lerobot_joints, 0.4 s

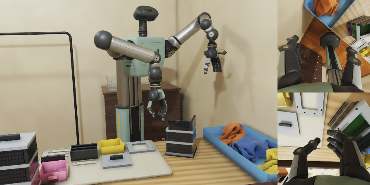R joints 111 56 -125 123 -67 0 86, 432 -282 240, 2 3 -100, 38 92 4, 18, tips 0 -18 145, 23 17 146, 0 17 146, -23 17 147. L joints 139 36 -126 114 -71 33 -108, 482 203 445, 0 0 -100, 0 -100 0, 126, tips 0 76 145, 23 -74 147, 0 -74 147, -23 -74 147. Torso joints 840. Base. Camera 1373 -1314 607, -71 68 -17, 69 72 -3
{"right_j1.pos": 110.7, "right_j2.pos": 56.4, "right_j3.pos": -125.3, "right_j4.pos": 123.1, "right_j5.pos": -66.8, "right_j6.pos": -0.3, "right_j7.pos": 85.8, "right_grip.pos": 14, "right_thumb_x.pos": 0.0, "right_thumb_y.pos": -18.3, "right_thumb_z.pos": 145.2, "right_index_x.pos": 23.0, "right_index_y.pos": 17.0, "right_index_z.pos": 146.3, "right_middle_x.pos": 0.0, "right_middle_y.pos": 17.2, "right_middle_z.pos": 146.4, "right_ring_x.pos": -23.0, "right_ring_y.pos": 17.1, "right_ring_z.pos": 147.1, "left_j1.pos": 138.5, "left_j2.pos": 35.5, "left_j3.pos": -125.7, "left_j4.pos": 113.8, "left_j5.pos": -70.8, "left_j6.pos": 33.0, "left_j7.pos": -108.4, "left_grip.pos": 100, "left_thumb_x.pos": 0.0, "left_thumb_y.pos": 75.7, "left_thumb_z.pos": 144.9, "left_index_x.pos": 23.0, "left_index_y.pos": -74.0, "left_index_z.pos": 146.6, "left_middle_x.pos": 0.0, "left_middle_y.pos": -74.0, "left_middle_z.pos": 146.6, "left_ring_x.pos": -23.0, "left_ring_y.pos": -74.0, "left_ring_z.pos": 146.6, "t1.pos": 839.5, "forward.pos": 0.0, "left.pos": 0.0, "turn_left.pos": 0.0}

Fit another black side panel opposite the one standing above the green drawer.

{"right_j1.pos": 108.8, "right_j2.pos": 72.4, "right_j3.pos": -127.9, "right_j4.pos": 126.1, "right_j5.pos": -69.1, "right_j6.pos": -6.4, "right_j7.pos": 55.4, "right_grip.pos": 14, "right_thumb_x.pos": 0.0, "right_thumb_y.pos": -18.2, "right_thumb_z.pos": 145.2, "right_index_x.pos": 23.0, "right_index_y.pos": 17.4, "right_index_z.pos": 146.4, "right_middle_x.pos": 0.0, "right_middle_y.pos": 17.8, "right_middle_z.pos": 146.5, "right_ring_x.pos": -23.0, "right_ring_y.pos": 17.0, "right_ring_z.pos": 147.1, "left_j1.pos": 138.5, "left_j2.pos": 35.5, "left_j3.pos": -125.7, "left_j4.pos": 113.8, "left_j5.pos": -70.7, "left_j6.pos": 32.9, "left_j7.pos": -108.4, "left_grip.pos": 100, "left_thumb_x.pos": 0.0, "left_thumb_y.pos": 75.7, "left_thumb_z.pos": 144.9, "left_index_x.pos": 23.0, "left_index_y.pos": -74.0, "left_index_z.pos": 146.6, "left_middle_x.pos": 0.0, "left_middle_y.pos": -74.0, "left_middle_z.pos": 146.6, "left_ring_x.pos": -23.0, "left_ring_y.pos": -74.0, "left_ring_z.pos": 146.6, "t1.pos": 839.8, "forward.pos": -0.1, "left.pos": -0.1, "turn_left.pos": 0.0}
